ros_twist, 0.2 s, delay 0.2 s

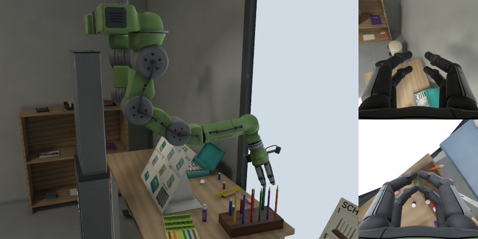R 556 -274 928, 29 -22 -93, -59 -81 0, 1, tips 18 -9 147, 18 8 147, -18 8 147, -18 -8 147. L 379 621 1322, 42 61 -67, 90 -35 25, 25, tips 18 21 147, 18 -20 147, -18 -20 147, -18 20 147. Base. Camera -227 -1258 1489, 36 90 -24, 93 -37 0

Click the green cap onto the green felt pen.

right_twist: {linear: {x: 0.006, y: -0.002, z: -0.015}, angular: {x: 0.33, y: 0.47, z: 0.00}}
right_gripper: {position: 0.000}
right_thumb: {thumb_x: 0.000, thumb_y: 0.011, thumb_z: -0.009}
right_index: {index_x: 0.000, index_y: -0.026, index_z: -0.011}
right_middle: {middle_x: 0.000, middle_y: -0.028, middle_z: -0.013}
right_ring: {ring_x: 0.000, ring_y: 0.030, ring_z: -0.013}
left_twist: {linear: {x: 0.000, y: 0.000, z: 0.000}, angular: {x: 0.00, y: 0.00, z: 0.00}}
left_gripper: {position: 0.025}
left_thumb: {thumb_x: 0.000, thumb_y: 0.000, thumb_z: 0.000}
left_index: {index_x: 0.000, index_y: 0.000, index_z: 0.000}
left_middle: {middle_x: 0.000, middle_y: 0.000, middle_z: 0.000}
left_ring: {ring_x: 0.000, ring_y: 0.000, ring_z: 0.000}
cmd_vel: {linear: {x: 0.000, y: 0.000}, angular: {z: 0.00}}
